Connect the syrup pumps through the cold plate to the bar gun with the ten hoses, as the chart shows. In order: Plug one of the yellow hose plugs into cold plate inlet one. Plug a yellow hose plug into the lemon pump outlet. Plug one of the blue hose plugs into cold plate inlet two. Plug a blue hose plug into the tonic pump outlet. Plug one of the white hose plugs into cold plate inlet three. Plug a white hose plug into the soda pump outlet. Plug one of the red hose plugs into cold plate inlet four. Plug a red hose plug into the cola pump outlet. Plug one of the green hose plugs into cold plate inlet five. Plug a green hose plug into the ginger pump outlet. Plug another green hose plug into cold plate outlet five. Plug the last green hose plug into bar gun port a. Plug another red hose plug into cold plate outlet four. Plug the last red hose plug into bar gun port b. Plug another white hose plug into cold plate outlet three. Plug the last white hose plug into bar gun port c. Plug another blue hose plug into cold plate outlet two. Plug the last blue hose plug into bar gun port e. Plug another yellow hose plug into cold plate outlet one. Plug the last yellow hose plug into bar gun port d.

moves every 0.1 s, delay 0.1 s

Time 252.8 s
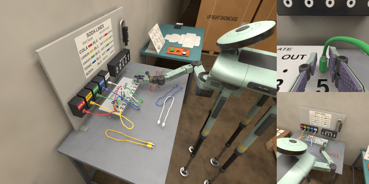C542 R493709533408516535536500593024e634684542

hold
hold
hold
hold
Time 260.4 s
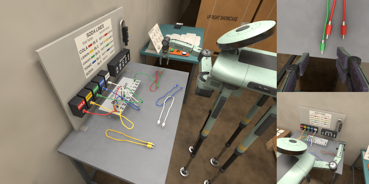C542 R568703592505599515404500527056e642656538

R500510499
hold
hold
hold
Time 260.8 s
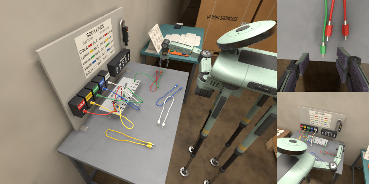C542 R568707592505599516405500530057e643659539

R501505502499500500471
R501512505
R502521507
R502525508e501509501
R502524507500501500500
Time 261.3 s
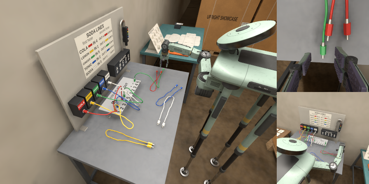C542 R568712594505599515405500530045e642661539

R501520505
R501517502
R500513500
R500508500
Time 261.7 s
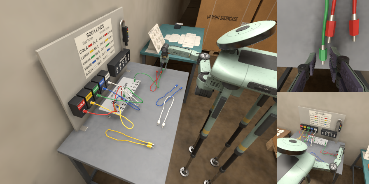C542 R569721596505599514405501531027e642665540

R500505500
R500503500
hold
R499501497
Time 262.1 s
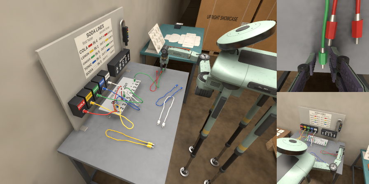C542 R569723596505599515405500531027e643667540

R499501494
R498501493
R498500494
R499501496
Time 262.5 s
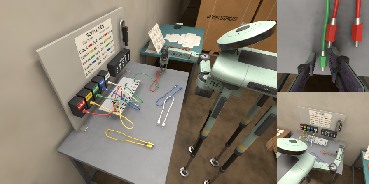C542 R568724594505599515405500531027e643667540

R500502499
hold
hold
R500501500500500500473
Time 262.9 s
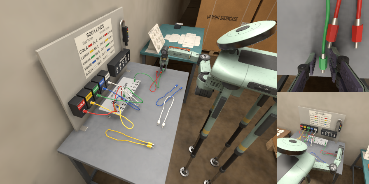C542 R568724593505599515405500531027e643667540

hold
hold
hold
hold
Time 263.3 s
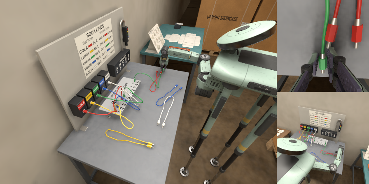C542 R568724593505599515405500531018e643667540

hold
hold
hold
R500495500
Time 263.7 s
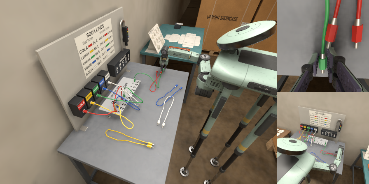C542 R568724593505599515405500531017e644667540

R500487500
R498473499500499500500e497483499
R496461497500497500500
R492450494499492500500
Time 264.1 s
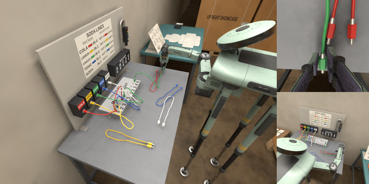C542 R567716593505599515405500530017e643664540

R488444489498486500500e491474497
R482442484498483500500e487472497
R478443481499483500500e483473497
R476444479499483499500e479474497
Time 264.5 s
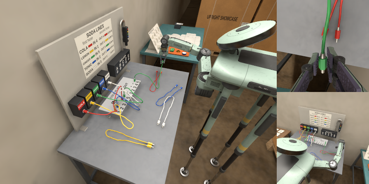C542 R562693587502599514401500510017e640653538

R475446478498483499500e477475496
R475448477498483500500e477476495
R473450476499483500500e475477494
R468456472499482500500e471479494
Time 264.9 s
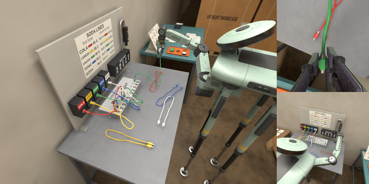C542 R550668577499599512402501482017e628640536

R462464467499482500500e470482493
R458478463500483500500
R455488460500483501500
R454495459500483501500e467498497
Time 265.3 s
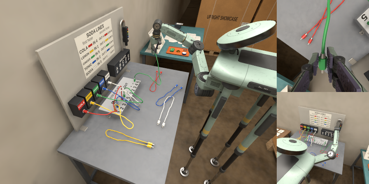C542 R535657563496599511408501461017e617635534

R452499457499483501500e466498495
R453501458500483501500e465498494
R452501457500483501500e462499492
R454500459500483501500e461500490
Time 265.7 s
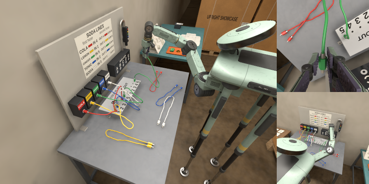C542 R512657543492599509423500437017e599634531

R453499458500482501500e459500487
R452500457500482501500e459500484
R452501457501483502500e459501482
R453503458501483502500e460503480
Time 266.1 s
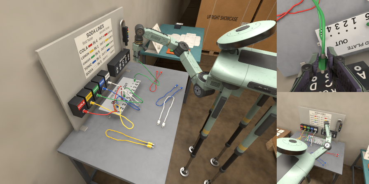C542 R495657527490599507439500421017e585634527

R455509461501483502500e462505480
R461525474501485502500e471513488
R466540489501486502500e479522497
R474544502500492501500e486523502
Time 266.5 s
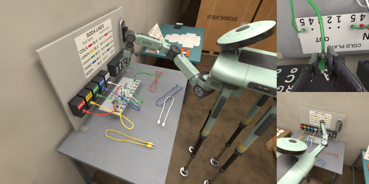C542 R477664514487599506459500409017e569636519

R479538506
R487525506
R492515504
R497507503
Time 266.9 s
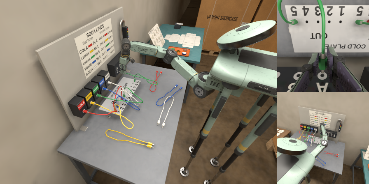C542 R469678515486599505464500407017e563645518

hold
hold
hold
hold
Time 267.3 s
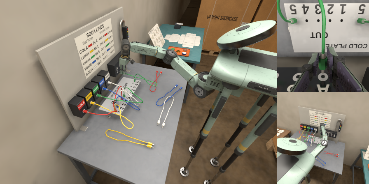C542 R469678516486599505464500407017e563646519

hold
hold
hold
hold
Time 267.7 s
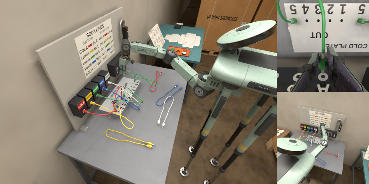C542 R469678516486599505464500407017e563646519

hold
hold
hold
hold
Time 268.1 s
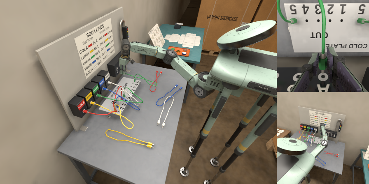C542 R469678516486599505464500407017e563646519

hold
R496500501500499500500
R493500503500498500500
R492501503
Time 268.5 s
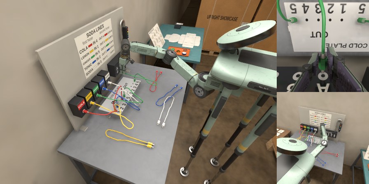C542 R467678516486599505465500406017e562646518

R494500502
R495500502
R495499502
R494500502
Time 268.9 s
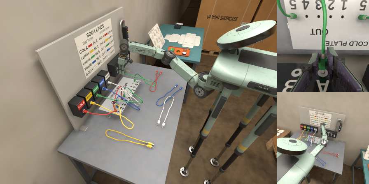C542 R465678517486599505465500406017e560646516

R494500503
R492501503501500501500
R490501504501500502500
R491501504501500503500
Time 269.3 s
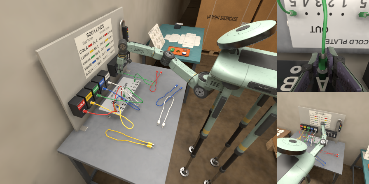C542 R463678518486599505466500406017e558646514

R489502505502500504500
hold
R494501503
R497500502500501501500
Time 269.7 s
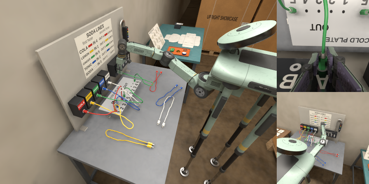C542 R462678518485599506466500406017e557647513

R500500500499501499500
R501500500
hold
hold
